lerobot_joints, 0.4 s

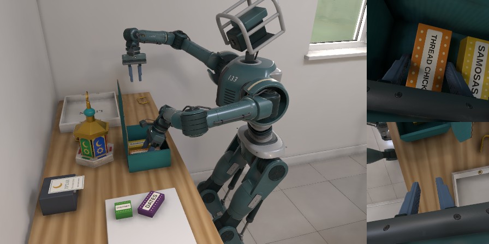R joints 119 48 -103 83 -63 96 -58, 496 -257 271, -1 19 -98, 100 7 0, 30. L joints 91 20 -109 105 -126 74 98, 495 41 29, 51 3 -86, 6 -100 -1, 66. Torso joints 390. Base. Camera 571 1170 754, -19 -87 -45, -98 21 0
{"right_j1.pos": 118.9, "right_j2.pos": 47.8, "right_j3.pos": -102.6, "right_j4.pos": 82.5, "right_j5.pos": -62.6, "right_j6.pos": 95.9, "right_j7.pos": -58.2, "right_grip.pos": 27, "left_j1.pos": 90.9, "left_j2.pos": 19.8, "left_j3.pos": -108.9, "left_j4.pos": 104.9, "left_j5.pos": -126.0, "left_j6.pos": 74.2, "left_j7.pos": 98.4, "left_grip.pos": 60, "t1.pos": 389.9, "forward.pos": 0.0, "left.pos": 0.0, "turn_left.pos": 0.0}

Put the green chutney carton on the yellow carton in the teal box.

{"right_j1.pos": 119.0, "right_j2.pos": 47.8, "right_j3.pos": -102.6, "right_j4.pos": 82.5, "right_j5.pos": -62.6, "right_j6.pos": 95.9, "right_j7.pos": -58.2, "right_grip.pos": 27, "left_j1.pos": 92.0, "left_j2.pos": 20.2, "left_j3.pos": -107.8, "left_j4.pos": 105.6, "left_j5.pos": -124.5, "left_j6.pos": 75.1, "left_j7.pos": 97.6, "left_grip.pos": 67, "t1.pos": 390.0, "forward.pos": 0.0, "left.pos": 0.0, "turn_left.pos": 0.0}
